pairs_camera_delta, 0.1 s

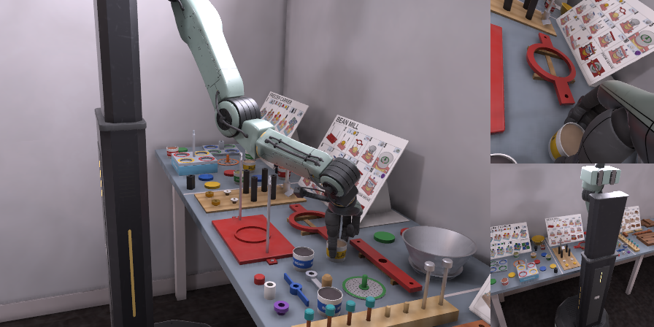R 240 215 1241, -2 96 29, 40 -26 88, 45, tips 20 22 149, 31 86 151, 8 87 151, -14 48 80. Base. Camera 600, 2 -96 -29

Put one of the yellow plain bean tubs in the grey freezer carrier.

position x=+0 y=+0 z=+0 grip=-15 thumb thumb_x=+0 thumb_y=+11 thumb_z=-2 index index_x=-1 index_y=-2 index_z=-1 middle middle_x=+0 middle_y=-3 middle_z=-2 ring ring_x=+0 ring_y=+0 ring_z=-4 | base forward=+0 left=+0 turn_left=+0.0
